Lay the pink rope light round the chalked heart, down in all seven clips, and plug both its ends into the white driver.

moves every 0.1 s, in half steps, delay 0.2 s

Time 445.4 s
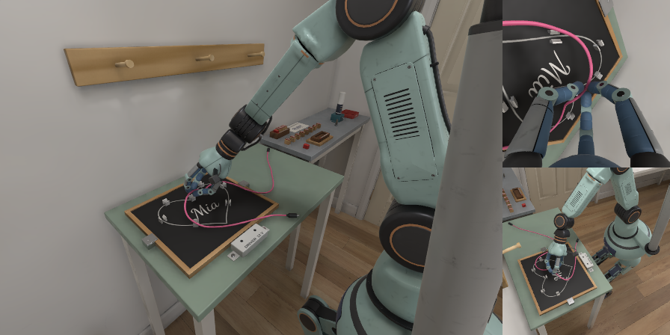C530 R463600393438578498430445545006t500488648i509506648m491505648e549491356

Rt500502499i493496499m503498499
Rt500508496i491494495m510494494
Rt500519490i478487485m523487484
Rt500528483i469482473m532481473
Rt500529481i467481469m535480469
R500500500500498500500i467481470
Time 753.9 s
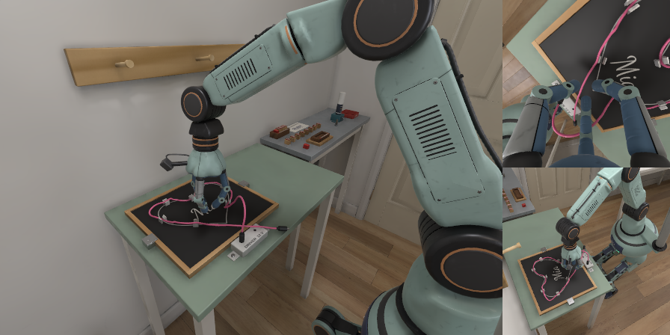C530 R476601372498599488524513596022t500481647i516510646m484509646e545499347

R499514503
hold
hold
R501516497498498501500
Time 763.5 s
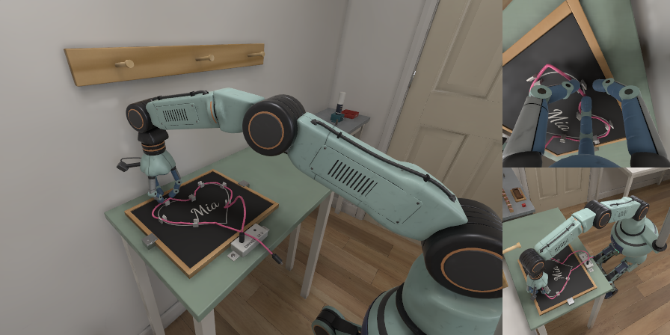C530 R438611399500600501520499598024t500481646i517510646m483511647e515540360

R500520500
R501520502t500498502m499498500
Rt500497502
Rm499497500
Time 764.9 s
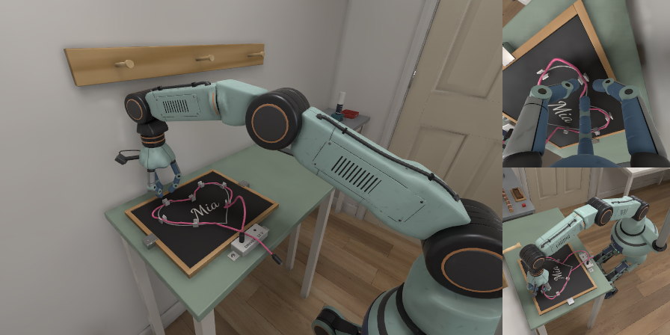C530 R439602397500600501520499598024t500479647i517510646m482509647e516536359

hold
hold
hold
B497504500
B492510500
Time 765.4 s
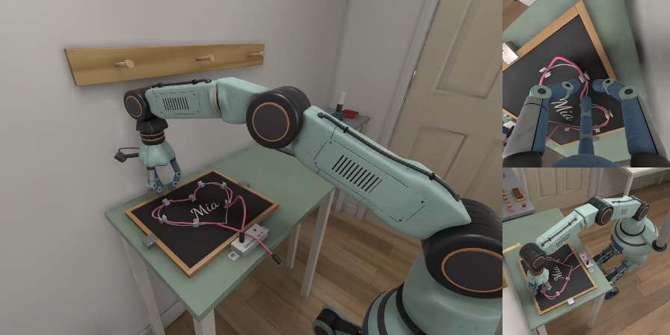C530 R439602397500600501520499598024t500480647i517510646m483510647e516536359

B486516500
B480523500
B476528500
B473531500
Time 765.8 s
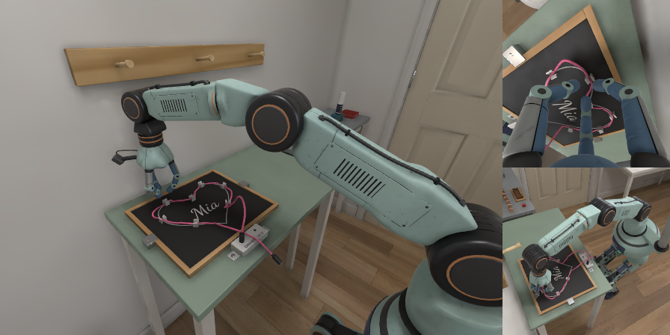C530 R439602391500600501520499598024t500480647i517510646m483510647e516536350

B471533500
B471534500
B472533500
B474531500
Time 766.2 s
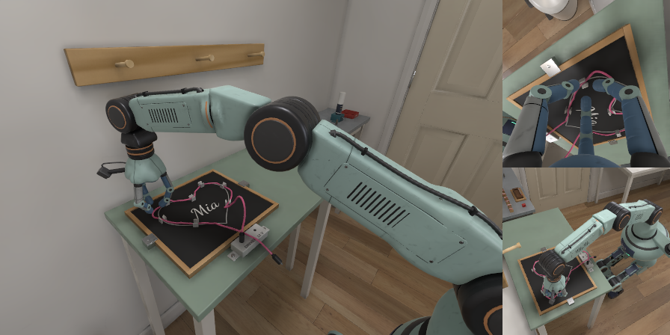C530 R439602373500600501520499598024t500480647i517510646m483510647e516536331

B476528499
B480523499
B486516500
B492509501
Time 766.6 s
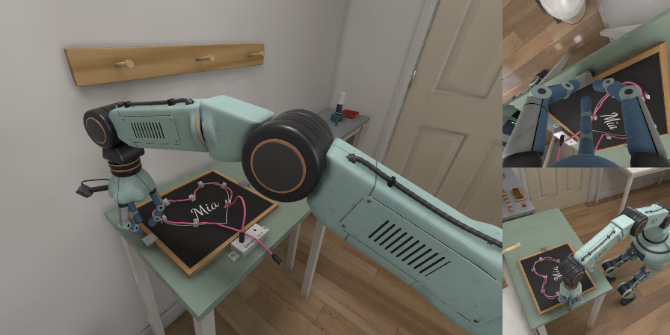C530 R439602356500600501520499598024t500480647i517510646m483510647e516536315

hold
hold
R520500494492502503500 B500500500
R538500485485502503500
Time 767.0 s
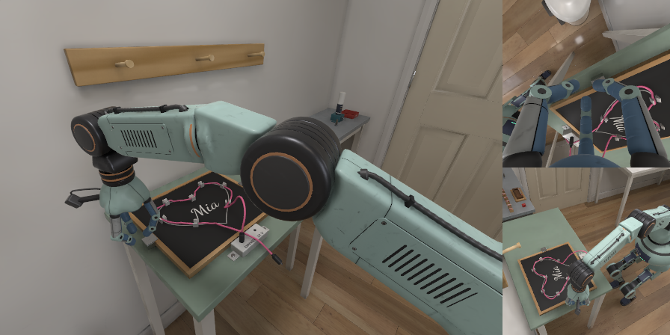C530 R439602351500600501520499598024t500480647i517510646m483510647e516536312

R552498481483504504500
R552500481483506506500
R555500481484508508500
R555500478484510508500
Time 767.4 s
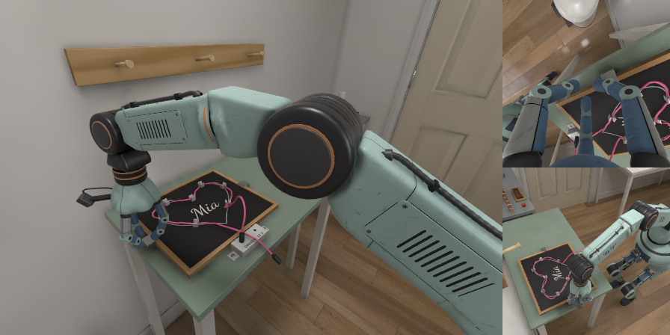C530 R447602348498600491522509597024t500480647i517510646m483510647e524523313

R555498478484512508500
R557498477484514508500
R561500477487516509500
R561500477488516510500
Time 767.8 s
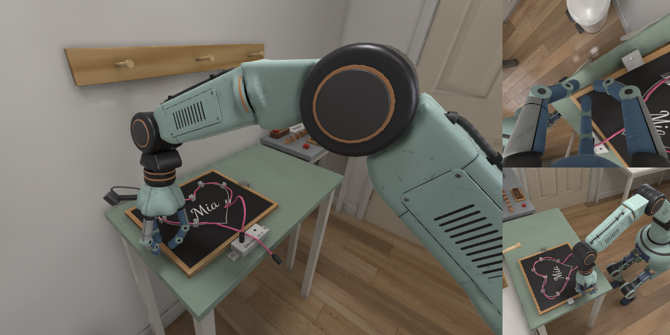C530 R459602343490597480529522593024t500480647i517510646m483510647e535511312

R563500476489518509500
R565500475489522509500
R567500478490524511500
R566500484493526512500
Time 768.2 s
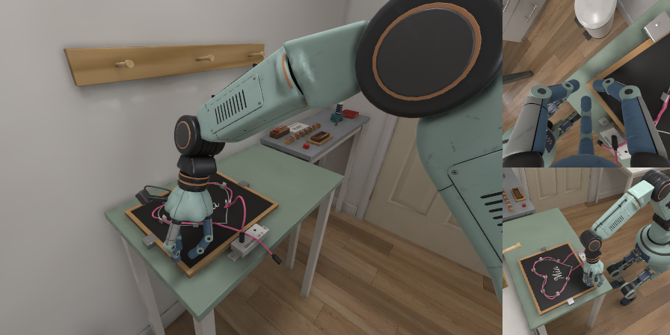C530 R472603337479594474539533586024t500480647i517510646m483510647e547500308

R569502486493532512500
R572504489494534513500
R575506499497538514500
R575506506497542514500
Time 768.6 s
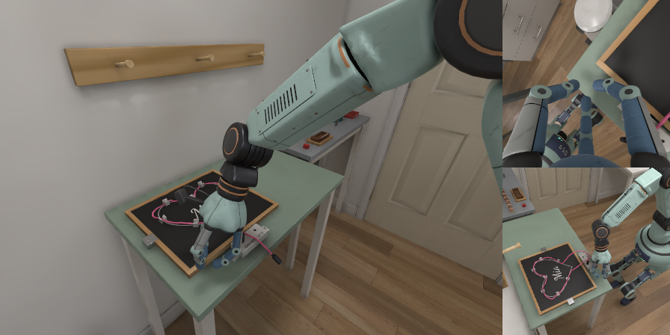C530 R486603334464590475553542574024t500480647i517510646m483510647e559492303

R577508512502548513500
R580510517505550511500
R580510520508548509500
R579512522510548505500
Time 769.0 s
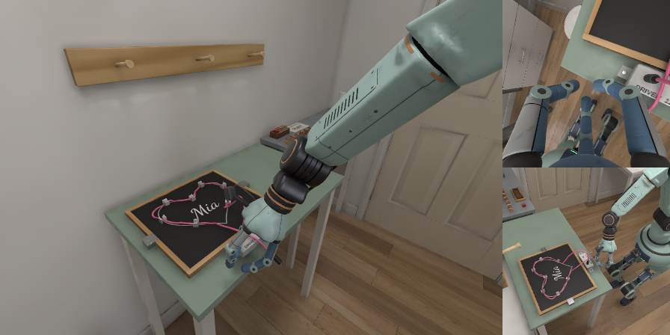C530 R503605336448585490569549554024t500480647i517510646m483510647e570487296

R571518532509544499500
R558526546506536494500
R538532554502526492500
R521530551498516494500
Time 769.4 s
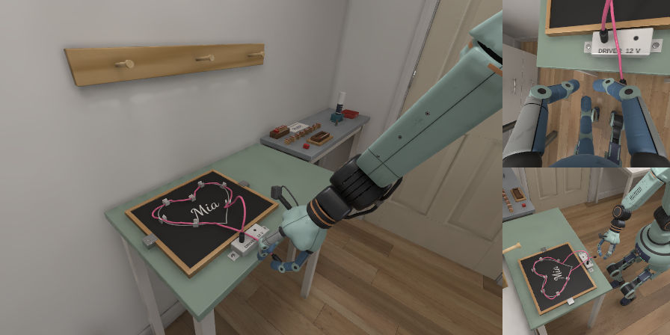C530 R520609344447583515583548528024t500480647i517510646m483510647e574485293

R508518531
hold
hold
hold
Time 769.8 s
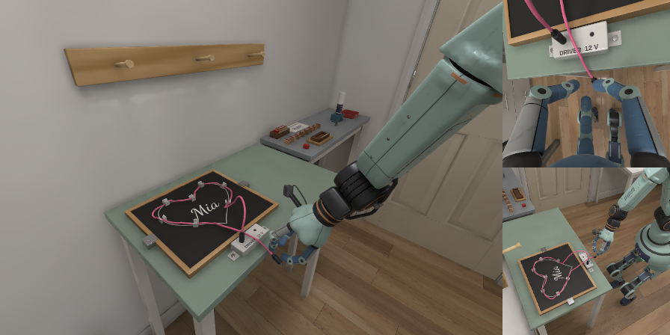C530 R523613352450585518586546522024t500480647i517510646m483510647e571487299

R495524503502500511500t500501500m501500500
R492548510506502520500t500506498i493496497m507496497
R490546514507502514500t500501500i499499500m501500500
R487530509t500507497i491495496m509495496
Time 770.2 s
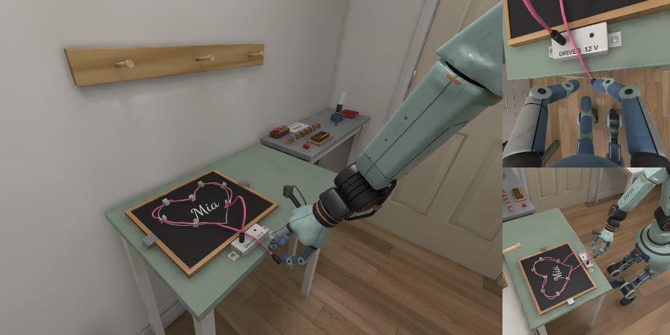C530 R522616352446582519583550522023t500480647i517510646m483510647e568490305

R486518504t500499501i502501501m498501501
R491514504
R495508503i504502502
Rt500498501
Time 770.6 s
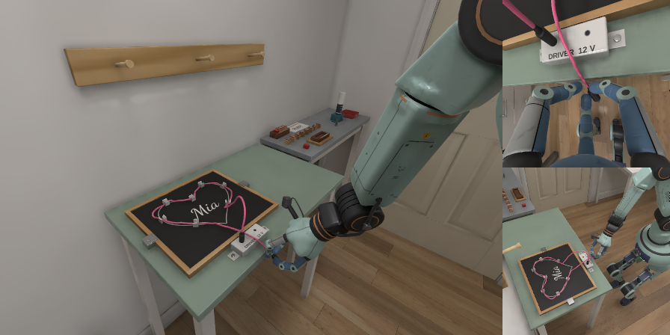C530 R520622354442579521581553523013t500484645i513507645m488507645e565493311

Rt500497501
hold
Rt500496501
R497500499
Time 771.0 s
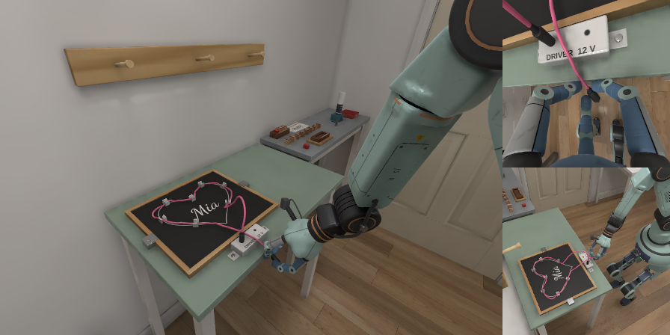C530 R519623354442579521581553523018t500484646i516509646m485509646e564494311

R495498496t500496502
R493496493t500495502
R490494492
R488494496t500495502
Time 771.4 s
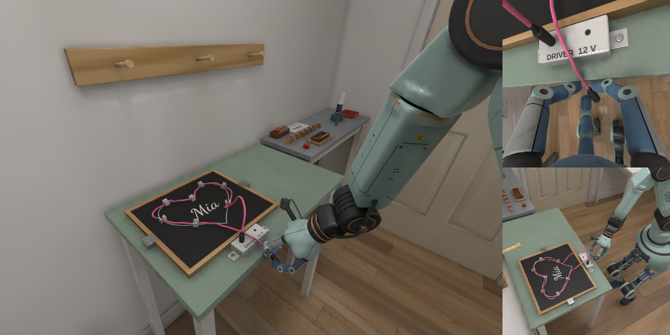C530 R519623353442579521581553523019t500483646i516509646m485509646e564493311

hold
Rt500493503
hold
Rt500492503
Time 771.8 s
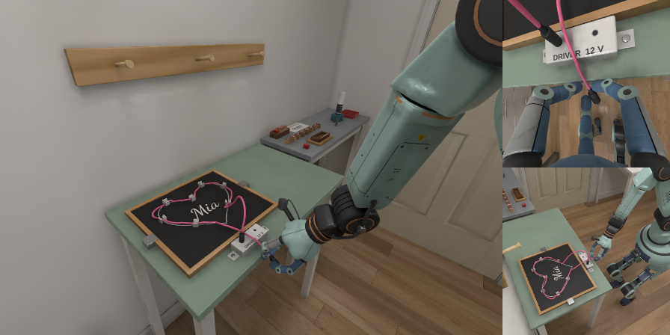C530 R518622353443579521582553523018t500484645i516509646m485509646e564493310

Rt500500502i496498500m504498500
Rt500502501
R494498502t500502501
Rt500503501i501500500m500501500
Rt500503501i501500500m500501500
Rt500503501
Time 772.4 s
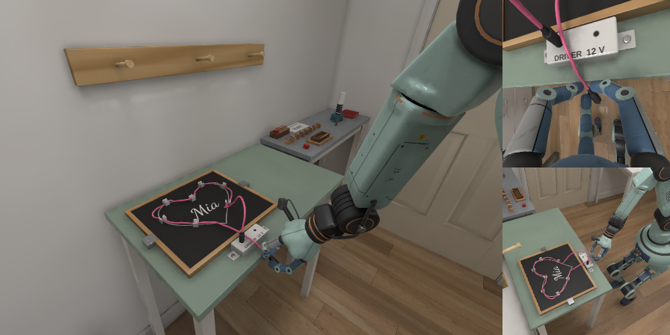C530 R517622353442579521581553523013t500488646i513508647m486507647e564493309

Rt500504500
Rt500505500
Rt500505500
Rt500506499
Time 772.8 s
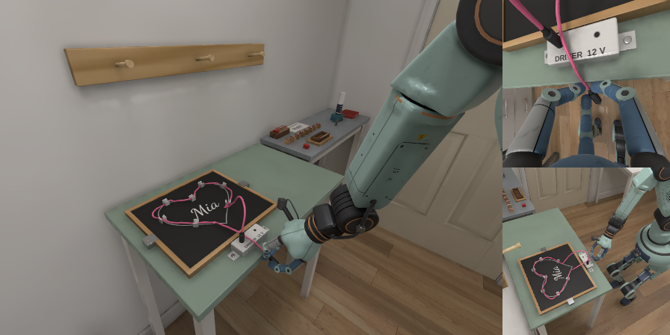C530 R517622353442579521581553523011t500491647i513509646m486508647e564493309

Rt500506499
Rt500505497i496496498m506496497
Rt500511493i487490492m515491491
Rt500518488i479485485m523487485
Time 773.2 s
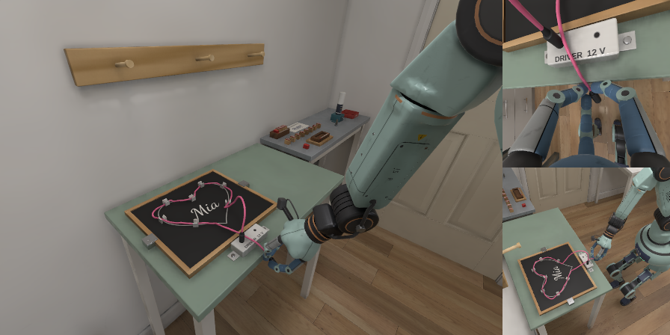C530 R517622353442579521581553523008t500496647i513510646m486508647e564493309

Rt500514492i484488490m515492491
Rt500508496i492492495m507497497
hold
R501496502501498502500t500510494i489490493m509495495
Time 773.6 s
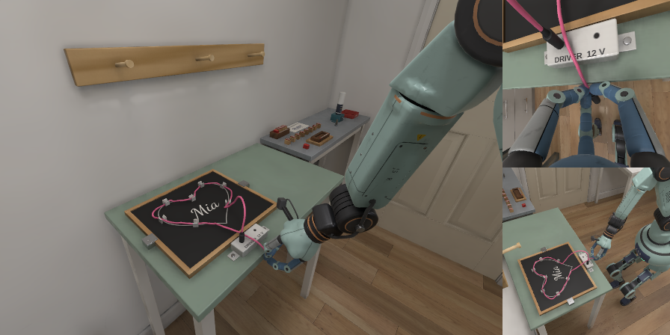C530 R517622353442579521581553523001t500497646i510509645m492504644e564493310

R500478507502486506500t500514491i484488489m514492491
R499462510503474512500t500515491i483487489m515492491
R498454516503466515500t500515490i483487488m516492489
R495456518500460514500t500514491i484488489m514493491
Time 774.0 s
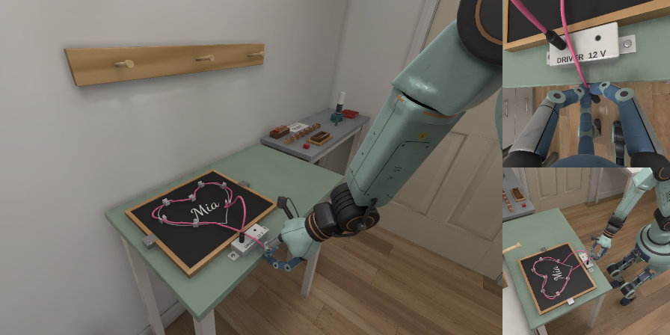C530 R517617354437576516576556532001t500497646i510509645m492504644e566492309

R494460520499456517500t500515491i483487489m515492491
R493466522499454517500t500516490i482487487m516491489
R493470522498454516500i481486487m517491489
R491474523497454514500t500517489i480486486m518490488
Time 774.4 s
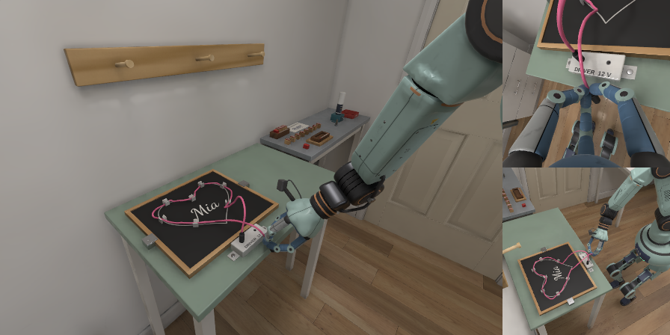C530 R516609357428569498559563551000t500497646i510509645m492504644e569494314

R489478524494456513500t500516490i482486487m516491489
R489480524494456513500t500515491i484488489m514492491
R486484523494454513500
R485486521494454513500
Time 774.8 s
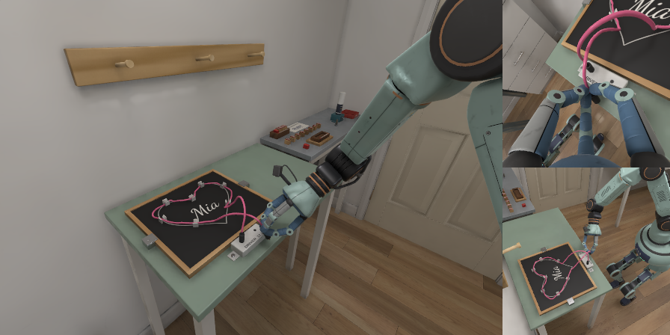C530 R514603361427562471532568565000t500497646i510509645m492504644e568501325

R485488521493458512500t500516490i482486487m516491489
R483490521494460509500t500515491i484488489m514493491
R479500523494462509500
R478508521495468508500
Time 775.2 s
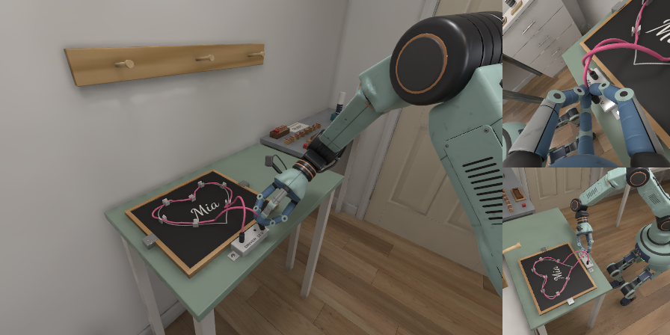C530 R511600365439554443501573568000t500497646i510509645m492504644e564512337

R488506510498482504500
hold
hold
R498500501
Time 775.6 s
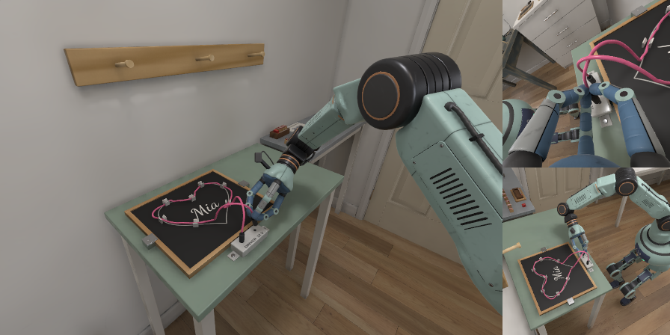C530 R508601367447551432488574566000t500497646i510509645m492504644e560520342

hold
R500500500
hold
R500502500
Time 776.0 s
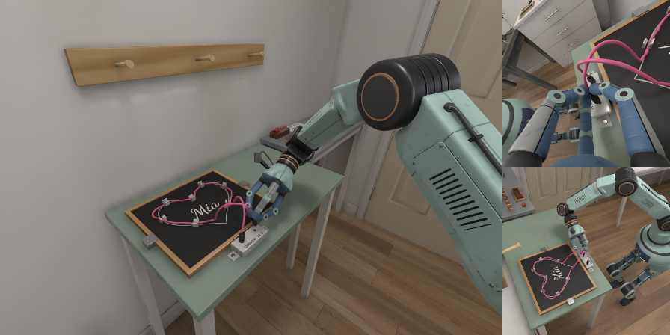C530 R508601368447551433488574566000t500497646i510509645m492504644e560520342

R498508501
R498510501
R499510498
R499508498
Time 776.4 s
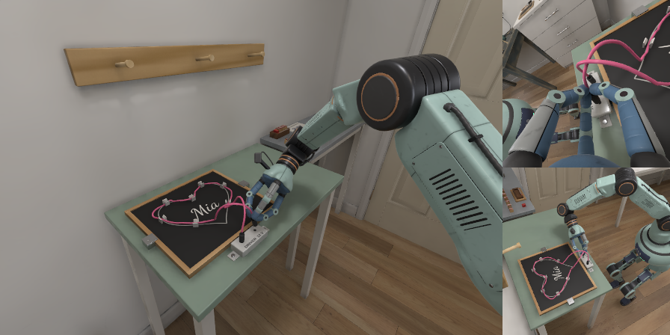C530 R508602368447551433488574566000t500497646i510509645m492504644e560520343

R501506497
R501506497
R501506497
R499506498
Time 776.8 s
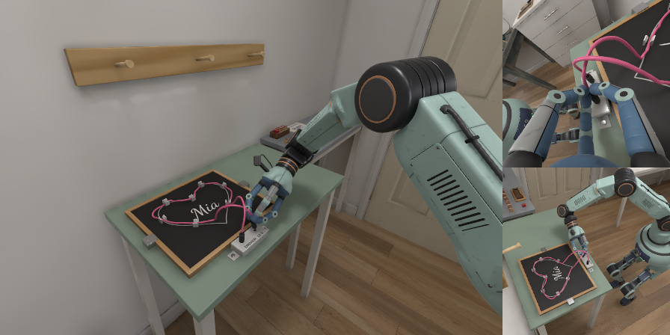C530 R508603367447551433488574566000t500497646i510509645m492504644e560521343

R499506498
R502506499
R500498500t500514491
Rt500512493i488490492m510495494
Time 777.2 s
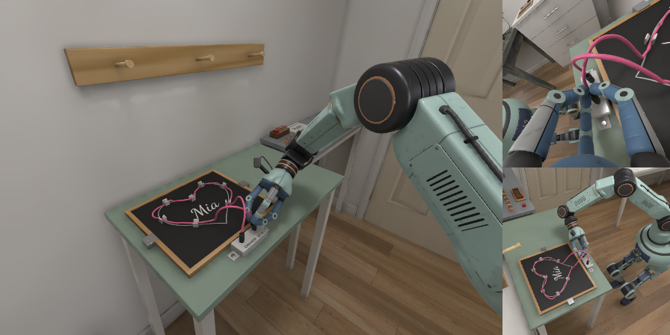C530 R508604367447551433488574566000t500497646i510509645m492503644e560521343

Rt500510495i490491494m508496496
Rt500506497i495494497m503499499
Rt500505497i496495497m502499499
Rm503499499
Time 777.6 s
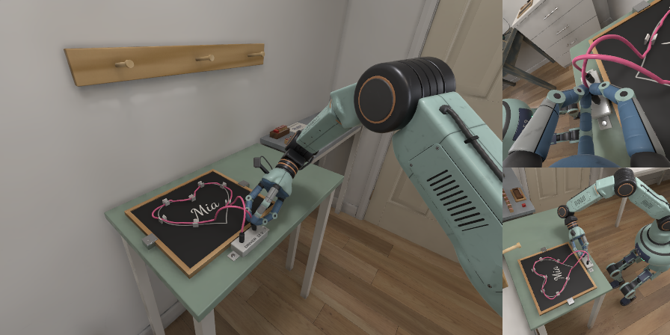C530 R508604367447551433488574566001t500497646i510509646m492504644e560521343

Rt500507496i494494496m504499498
Rt500508496i492493496m506498497
R503502501t500509495i491492495m507497496
R505504504t500510495i490492494m508497496
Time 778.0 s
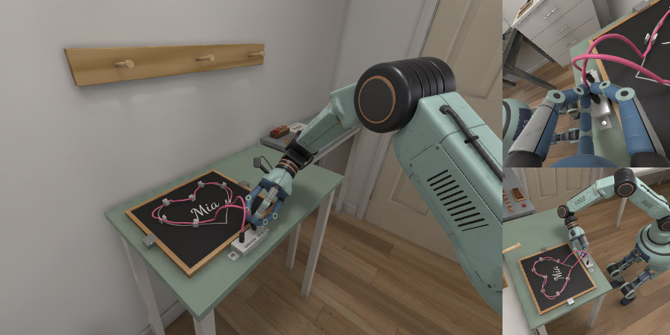C530 R508604367447551433488574566003t500496647i511509646m491504644e560521343

R506506506i489491493m509496495
R506506506t500511494i488491493m510496495
R508506505t500507496i494494496m504499498
R505508504t500506497i495495497m503499499
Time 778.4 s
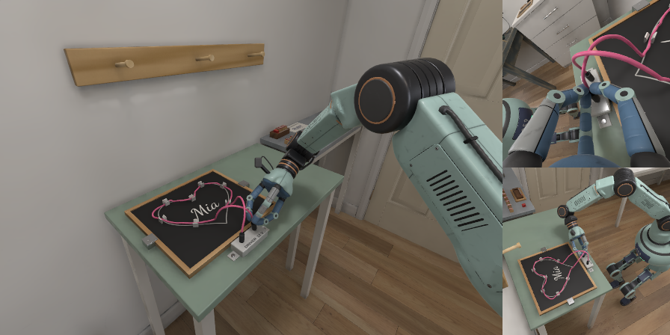C530 R509604368447551433488574566002t500496647i511508646m492504644e560522344

R501512502
R500514500
R499514498t500508496i492496496m505499498
R499514498t500510495i490497495m506499497
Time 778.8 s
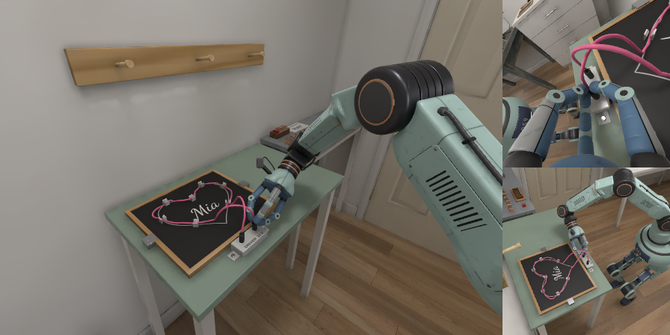C530 R509605368447551433488574566004t500494647i513506646m491503645e560523344

R499516498i488497495m507498497
R497518499t500511494i486497494m508498496
R497518499t500512493i485498494m509497495
R498518501t500513493i483498493m510497495
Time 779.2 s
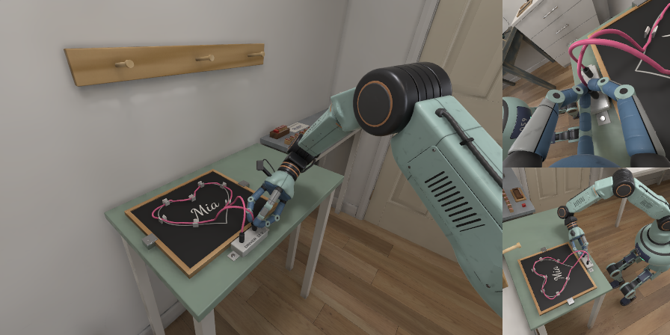C530 R509607368447551433488574566005t500494648i516501646m491503644e560523345

R500520500t500515492i481499492m511496494
R498520501
R497522502t500518490i479498491m512496493
Rt500519489i479498490m513496492
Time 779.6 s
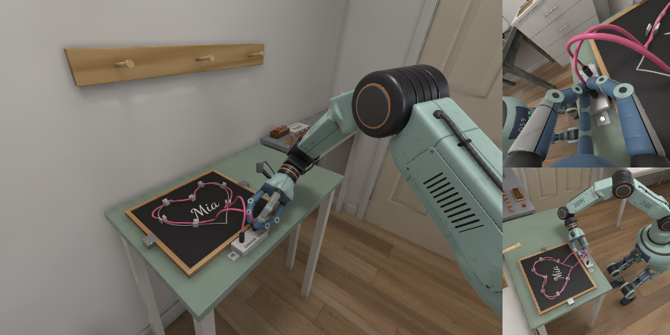C530 R509608368447551432488575565005t500492648i516499645m492501644e560524345

R498500504
Rt500522487i477498489m514496491
Rt500522487i477497488m515495490
R498506501500500500500i476495487m516495489
